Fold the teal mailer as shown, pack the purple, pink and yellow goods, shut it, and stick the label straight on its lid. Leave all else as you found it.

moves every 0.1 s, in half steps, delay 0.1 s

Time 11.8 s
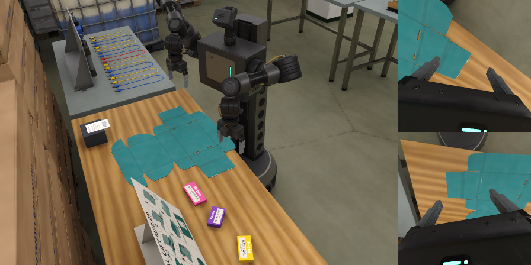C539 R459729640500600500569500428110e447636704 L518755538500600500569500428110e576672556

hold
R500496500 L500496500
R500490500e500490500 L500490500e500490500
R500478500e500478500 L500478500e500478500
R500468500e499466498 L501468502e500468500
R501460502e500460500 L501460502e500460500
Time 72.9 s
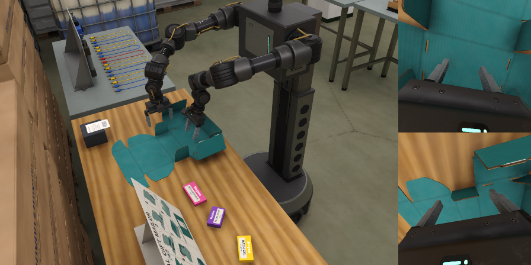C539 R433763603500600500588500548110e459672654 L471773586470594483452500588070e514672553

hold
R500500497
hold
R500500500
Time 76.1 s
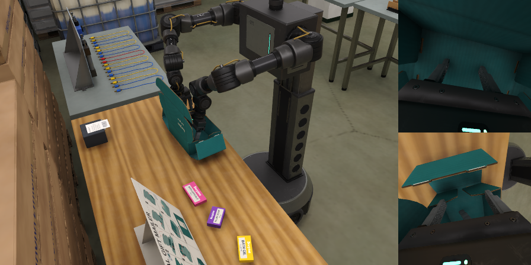C539 R461761618508600505587491548090e452665669 L471780586469593483452500588069e514678554

R486534493497500505500
R488534495495500510491
R486536493491500514500
R488532495491500514500
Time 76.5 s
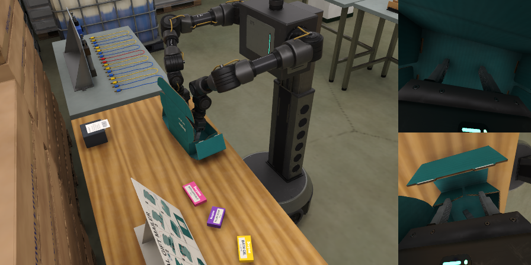C539 R459762617501600501588498548064e452666669 L471780586469593483452500588069e514678554

hold
R496534501500500500500
hold
hold
L500474497
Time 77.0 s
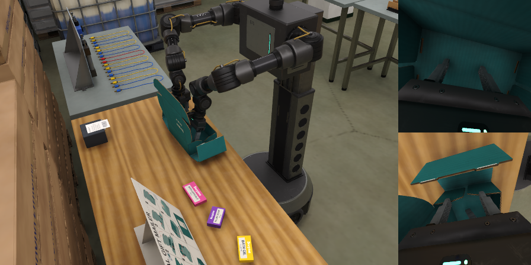C539 R458762616496600497588505548066e452666671 L471780586469593483452500588069e514678554

L502428499503500497540
L503392495506500500500
L517390493508500503500
L528392489514500507500e527414439
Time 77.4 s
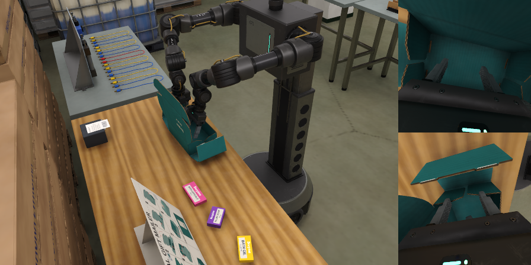C539 R458762616496600497588504548066e452666671 L473764585468594486452497588089e516664547

L534402481517500507500
L537422454518500508500
L539452426518500508500
L537476406519500507500
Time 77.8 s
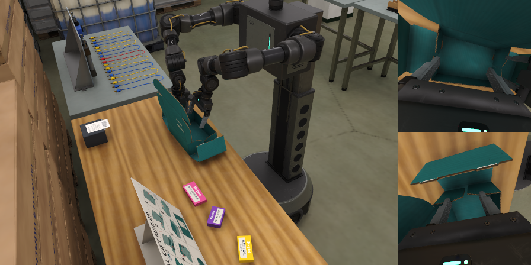C539 R458762616496600497588505548066e452666671 L480746581463593494453487587109e523653534

L535490397521500508500
L533506399521500511500
L532526406523500511500e638548397
L527556425528500513500
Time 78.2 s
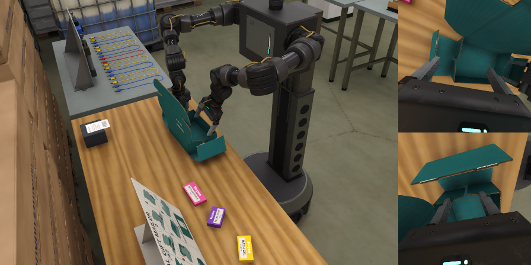C539 R458762616496600497588505548066e452666671 L488743561457590507454471584109e547656507

R496534501500500500500 L522576440529500515500
L512558465518500511500
L501526486507500505500
hold
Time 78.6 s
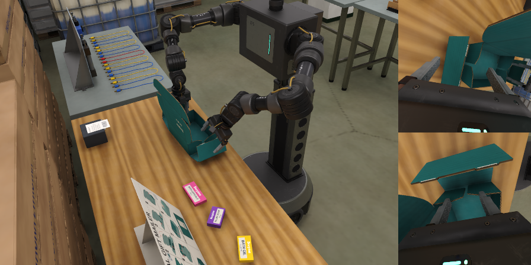C539 R458762616496600498588505548066e452666671 L494754549448583522458453578109e571671494

R495534504
hold
hold
hold
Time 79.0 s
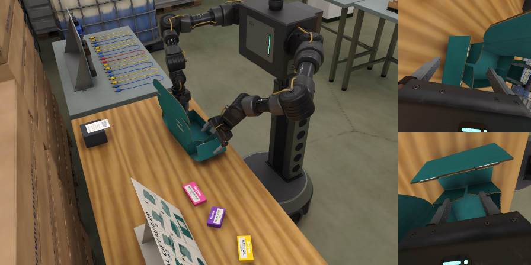C539 R458762616496600497588505548066e452666671 L494755549448583522458453578109e571671494

L490504498
L489506499
L490506498
hold
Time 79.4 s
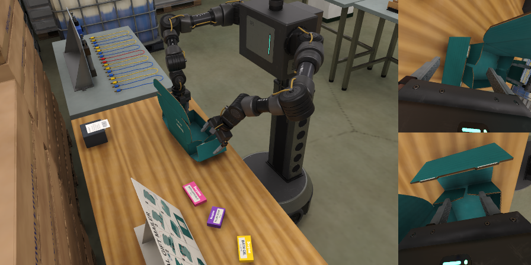C539 R458762616496600497588505548066e452666671 L493755549449583523458453578109e571671495

hold
L491538505503500500500
L488572511
L488588513506500500500
